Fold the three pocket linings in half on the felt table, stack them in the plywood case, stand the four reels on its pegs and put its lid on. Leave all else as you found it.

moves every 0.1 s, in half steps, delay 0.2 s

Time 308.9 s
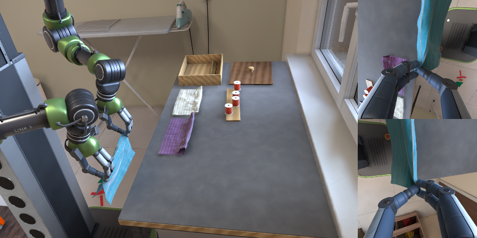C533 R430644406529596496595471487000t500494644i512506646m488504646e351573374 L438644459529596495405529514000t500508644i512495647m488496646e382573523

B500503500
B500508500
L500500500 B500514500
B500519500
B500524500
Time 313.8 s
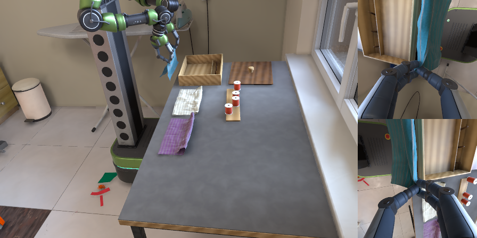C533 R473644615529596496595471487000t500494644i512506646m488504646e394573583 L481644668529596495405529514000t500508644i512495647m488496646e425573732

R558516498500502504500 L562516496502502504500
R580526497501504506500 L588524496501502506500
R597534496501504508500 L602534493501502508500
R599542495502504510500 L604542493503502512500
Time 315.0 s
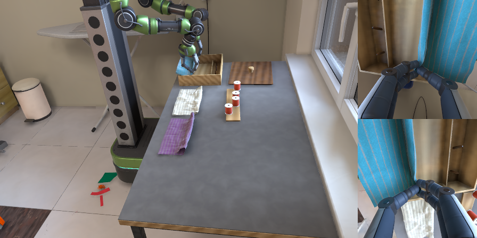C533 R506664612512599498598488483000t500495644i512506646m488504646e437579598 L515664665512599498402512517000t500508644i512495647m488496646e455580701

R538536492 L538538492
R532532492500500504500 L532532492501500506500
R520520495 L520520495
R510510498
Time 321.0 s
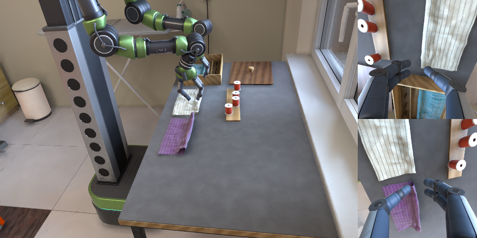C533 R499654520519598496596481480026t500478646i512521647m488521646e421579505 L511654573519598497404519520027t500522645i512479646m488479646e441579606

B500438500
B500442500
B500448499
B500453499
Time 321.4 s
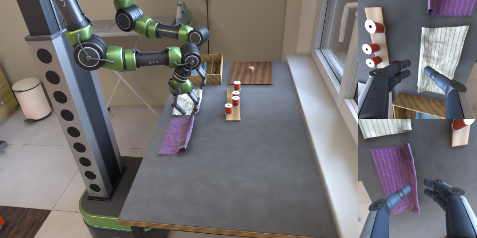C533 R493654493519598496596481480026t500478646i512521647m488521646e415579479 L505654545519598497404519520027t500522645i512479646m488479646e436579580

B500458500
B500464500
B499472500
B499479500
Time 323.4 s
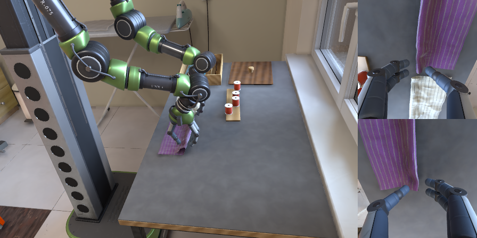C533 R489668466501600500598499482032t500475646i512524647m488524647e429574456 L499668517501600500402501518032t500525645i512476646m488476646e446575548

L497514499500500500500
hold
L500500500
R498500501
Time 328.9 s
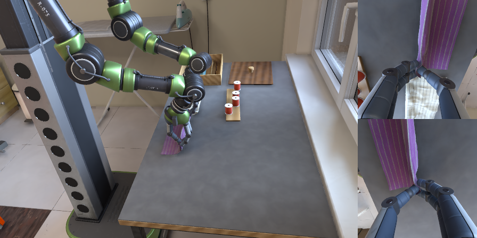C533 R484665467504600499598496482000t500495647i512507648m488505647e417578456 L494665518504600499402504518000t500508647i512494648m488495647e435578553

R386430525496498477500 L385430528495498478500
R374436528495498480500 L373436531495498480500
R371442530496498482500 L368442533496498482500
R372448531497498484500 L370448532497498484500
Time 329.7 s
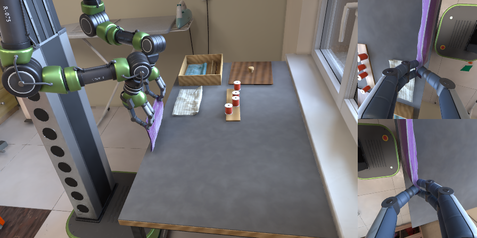C533 R450647474526596495595474484000t500495647i512507648m488505647e371576443 L459647525526596496405526516000t500507647i512494648m488495647e396575582

hold
hold
L498500501
hold
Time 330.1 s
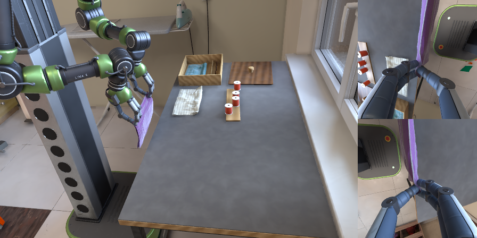C533 R443644476529596495594471484000t500495647i512507648m488505647e367574439 L452644527529595495406530516000t500507647i512494648m488495647e394572588

hold
hold
hold
R502500499 L500502500
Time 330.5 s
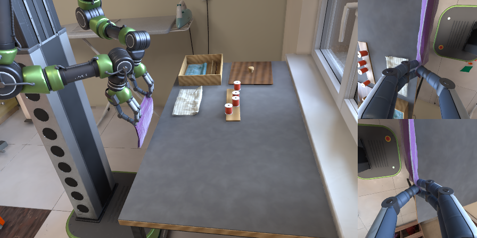C533 R443644476529596495594471484000t500495647i512507648m488505647e367574439 L452644527529596495406530516000t500507647i512494648m488495647e394572588

hold
hold
R500500500
hold
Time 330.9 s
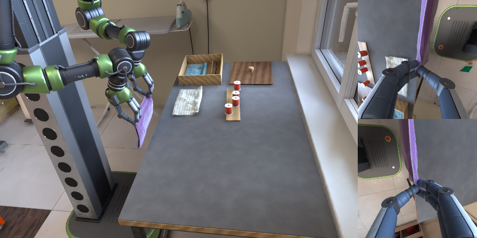C533 R443644476528596495594471484000t500495647i512507648m488505647e367574439 L452645527529596495406530516000t500507647i512494648m488495647e394572588

hold
hold
B500502500
B500507500
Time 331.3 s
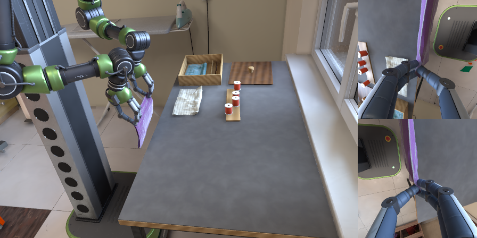C533 R443644476528596495594471484000t500495647i512507648m488505647e367574439 L452645527529596495406530516000t500507647i512494648m488495647e394572588

B500514500
B500521500
B500528501
B500535501
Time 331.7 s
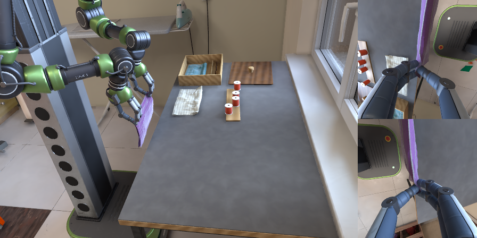C533 R444645479529596495594471484000t500495647i512507648m488505647e368574444 L453645530529596496406530516000t500507647i512494648m488495647e395572593

B500542501
B500547501
B501552501
B501556501
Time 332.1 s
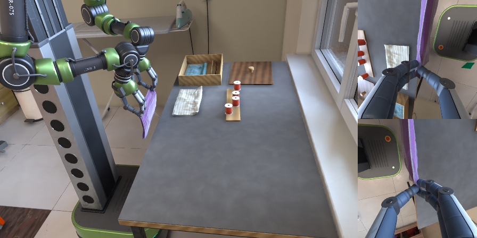C533 R447644495529596495594471484000t500495647i512507648m488505647e372574461 L456645546529596496406530516000t500507647i512494648m488495647e398572610

B500561501
B500564501
B500567501
B500569501
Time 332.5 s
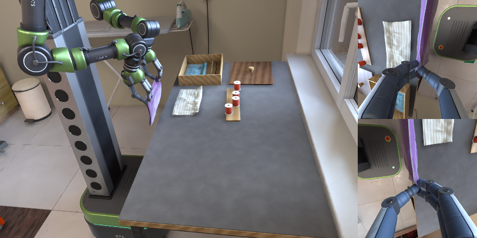C533 R453645519529596495594471485000t500495647i512507648m488505647e378574486 L461645571529596496406529515000t500507647i512494648m488495647e403572635

B500570501
B501571501
B501570501
B500569501
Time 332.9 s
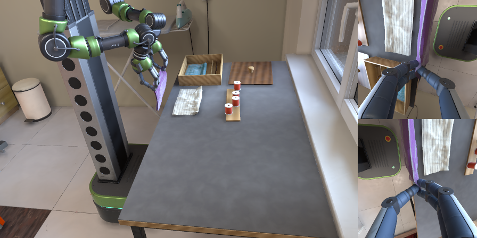C533 R459644549529596495595471485000t500495647i512507648m488505647e384574515 L467645600529596495406530515000t500507647i512494648m488495647e409572665

R500500500 B500567502
B500565502
B500561501
B500557501
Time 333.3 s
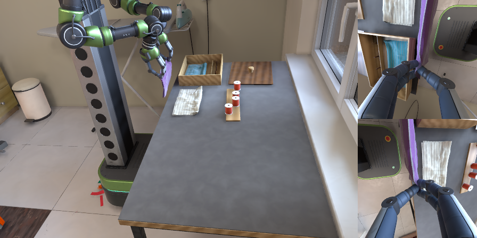C533 R465644578529596495595471485000t500495647i512507648m488505647e390574544 L473645630529596496406530515000t500507647i512494648m488495647e415572693

B501553501
B501548501
B500542500
B500535501
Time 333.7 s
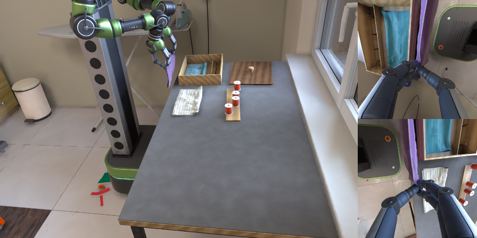C533 R470644602529596495595471486000t500495647i512507648m488505647e395574566 L478645654529596496406530514000t500507647i512494648m488495647e419572716

B500529501
B500522500
B500515500
B500507500
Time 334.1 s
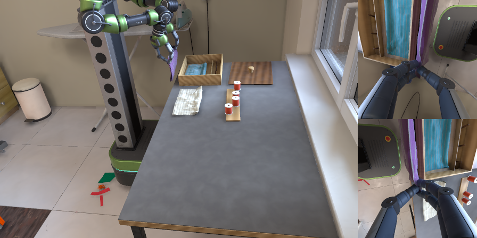C533 R473644617529596495595471486000t500495647i512507648m488505647e397574579 L481645668529596496406530514000t500507647i512494648m488495647e422572729

hold
hold
hold
hold
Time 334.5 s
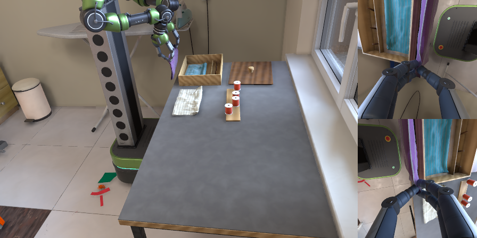C533 R473644619529596495595471486000t500495647i512507648m488505647e398574581 L481645670529596496406530514000t500507647i512494648m488495647e422572730

hold
R513502499 L513504499
R527508492501502502500 L530508493501502502500
R554516483 L560514482502502504500
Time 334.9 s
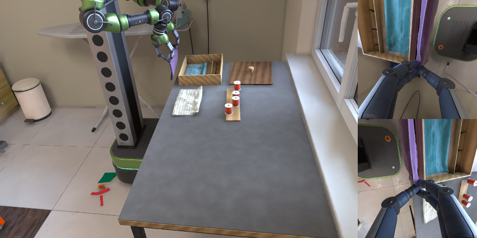C533 R473644619529596495595471486000t500495647i512507648m488505647e398574581 L481645670529596496406530514000t500507647i512494648m488495647e422572730

R576524474502502504500 L583522476501502506500
R591534472503502507500 L597532472501502508500
R595542473502502510500 L600540475502502510500
R592548476502502514500 L597548476504502514500
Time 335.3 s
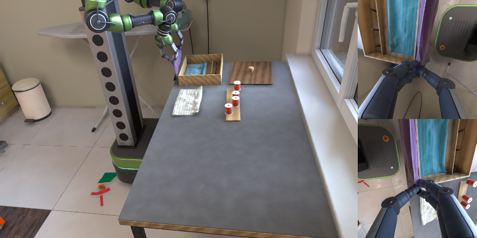C533 R482647617527596496595472485000t500495647i512507648m488505647e405577588 L490647668527596496405527515000t500507647i512494648m488495647e428576720

R587554478503502516500 L590554481503502516500
R584558482504500518500 L584558482504500518500
R580560482504500518500 L579560484505500520500
R570556486503500516500 L570556486504500518500
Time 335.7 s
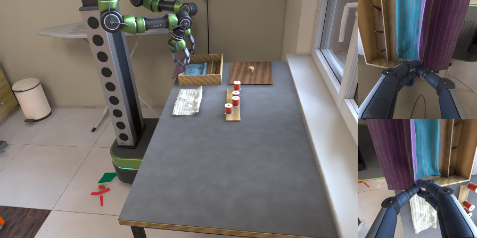C533 R495654614521598497596479484000t500495647i512507648m488505647e418579593 L504654665521598497404521517000t500507647i512494648m488495647e439579710

R560550488502500514500 L562550487502500514500
R552544490501500513500 L552544490502500510500
R546540490502500510500 L544540491501500508500
R539536494 L539536494503500507500
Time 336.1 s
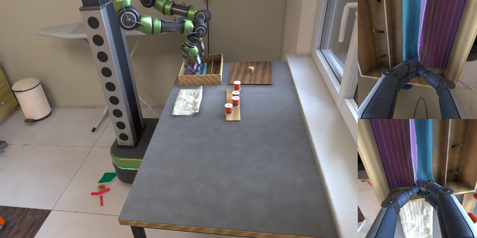C533 R508665611510599499598490483000t500496647i512507648m488505647e440579597 L517665663510600498402510517000t500507647i512494648m488495647e458579698

R532530494501500506500 L532530494
R520520495 L523520496502500504500
R512510497
hold
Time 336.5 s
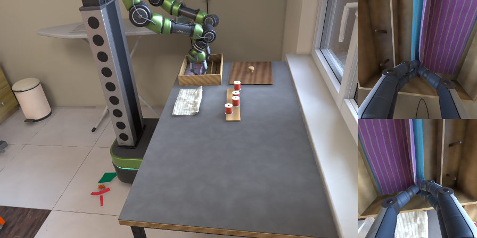C533 R514670610506600499598494483000t500496647i512507648m488505647e451577598 L523670661506600500402506517000t500507647i512494648m488495647e468577694

hold
hold
R498498501
hold
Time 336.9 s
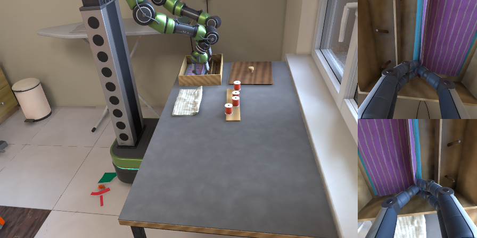C533 R515671610505600499598495483000t500496647i512507648m488505647e453576598 L524671661505600500402505517000t500507647i512494648m488495647e469577693

hold
Rt500521488i500482491m500486492 Lt500479488i500517491m500514492
Rt500506494i500495495m500497496 Lt500493494i500504495m500503496
Rt500489498i500509498m500511499 Lt500509498i500490498m500489499
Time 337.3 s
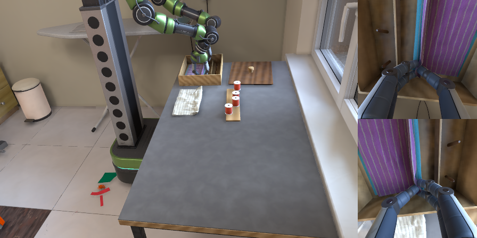C533 R515671610505600499598495483000t500496647i512507648m488505647e453576598 L524671661505600500402505517000t500507647i512494648m488495647e469577693

Rt500484499i500513499m500515500 Lt500515499i500485499m500485500
Rt500481500i500515500m500517501 Lt500517501i500483501m500484501
Rt500488501i500509501m500510501 Lt500510501i500490501m500490501
Rt500495500 Lm500496500
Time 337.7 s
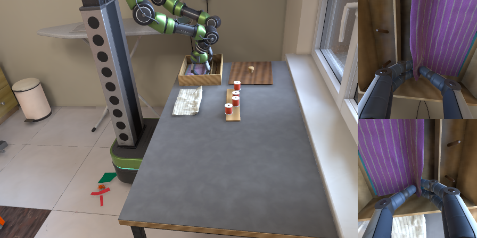C533 R515671610505600499598495483018t500482645i512518646m488517646e453576598 L524671661505600500402505517019t500519645i512483646m488482646e469577693

hold
Rt500501500m500499500 Lt500499500
hold
R498496501
L500496500
R498494501 L500494500
R497492499 L498490501
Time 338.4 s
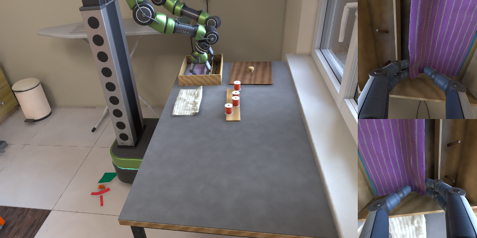C533 R515671610505600499598495483026t500478645i512521647m488521646e452576598 L524671661505600500402505517026t500522645i512479647m488479646e469577693

R498486501 L498484501499500498500
R498478501500500496500 L498478501498500496500
R501466502499500494500 L501466502498500495500
R501452502498502490500 L503454503496500491500
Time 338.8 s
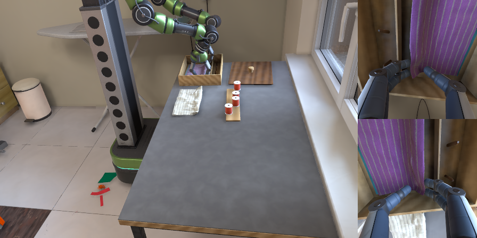C533 R515670610505600499598495483026t500478645i512521647m488521646e451577598 L524670661506600500402506517026t500522645i512479647m488479646e468577694

R506440499496502486500 L512442501496502486500
R514432498496504482500 L521434497495504485500
R517438494496506482500 L526438495497506484500
R515450495498506486500 L525448493498504486500
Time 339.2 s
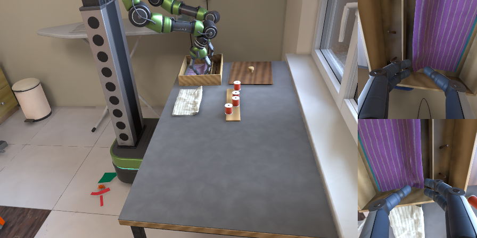C533 R516662610511599498598489483026t500478645i512521647m488521646e445578598 L526662662511599498402511517026t500522645i512479647m488479646e463578697

R512466497498504490500 L518466496498504490500
L510480498
hold
R500496500 L500496500
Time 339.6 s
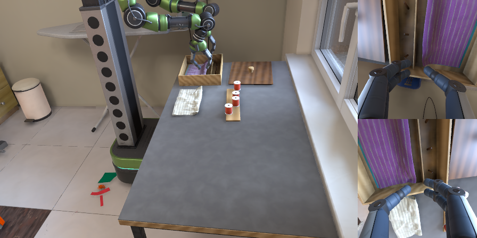C533 R519655609518598497596481480026t500478645i512521647m488520646e442579597 L530655661518598496404518520026t500522645i512479647m488479646e461579697

hold
hold
B500498500
B500490500
B500478500
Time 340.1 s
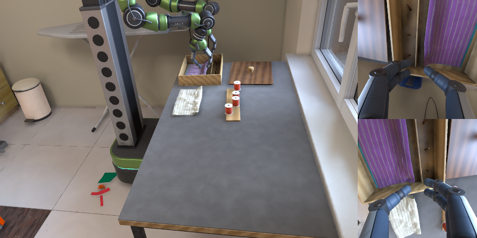C533 R519654609519598496596481480026t500478645i512521647m488520646e441579597 L530654661518598496404519520026t500522645i512479647m488479646e461579697

B501466500
B501456499
B501448499
B501441499
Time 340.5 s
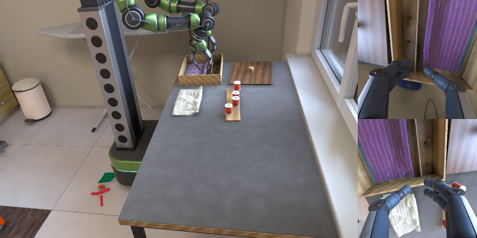C533 R517654600519598496596481480026t500478645i512521647m488521646e439579584 L528654651518598495404519520026t500522645i512479647m488479646e459579684

B501437499
B501436499
B501436499
B501438499
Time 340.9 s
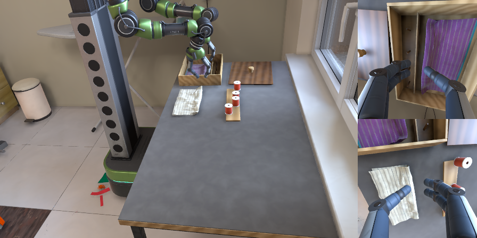C533 R513654573519598496596481480026t500478645i512521647m488521646e434579558 L524654625518598496404519520026t500522645i512479647m488479646e454579658

B501443499
B501449499
B500457499
B500467500
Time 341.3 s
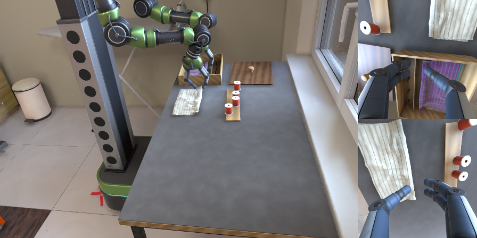C533 R508654547519598496596481479026t500478645i512521647m488520646e430579534 L519654598518598496404519521026t500522645i512479647m488479646e450579634

B500479500
B500491500
hold
hold
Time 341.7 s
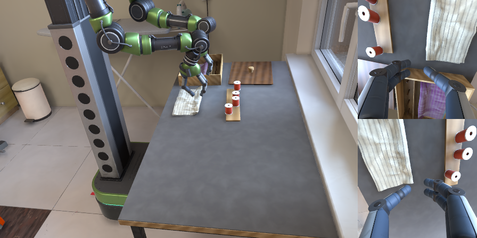C533 R505654534519598497596481479026t500478645i512521647m488521646e428579524 L517654586518598496404519521026t500522645i512479647m488479646e448579624

hold
hold
hold
hold
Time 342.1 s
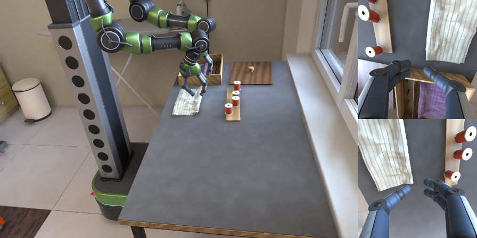C533 R506654536519598496596481479026t500478645i512521647m488521646e428579524 L517654587518598495404519521026t500522645i512479647m488479646e448579624

hold
hold
hold
R497518499501498506500 L494518501501498506500
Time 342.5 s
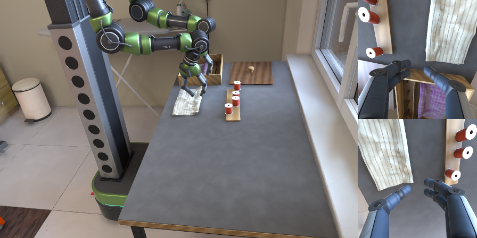C533 R505654535519598496596481479026t500478645i512521647m488520646e428579524 L517654586518598496404519521026t500522645i512479647m488479646e448579624

R495540494502496514500 L488540499503496512500
R492572488504494523500 L482572495505494522500
R493592485506494528500 L478592495508492527500
R492590488505494526500 L480590496505494526500
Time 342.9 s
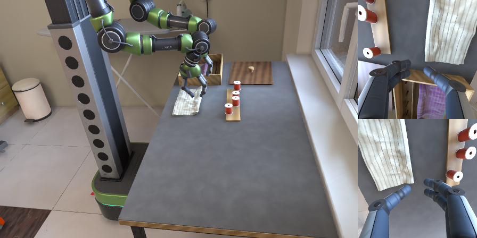C533 R505658535515599497597485481026t500478645i512521647m488520646e432578524 L516658587515599496403515520026t500522645i512479647m488479646e451578622

R494576492505496520500 L484578498505496520500
R494560496 L488560499
R493546499 L491546500
R493528499 L494528501
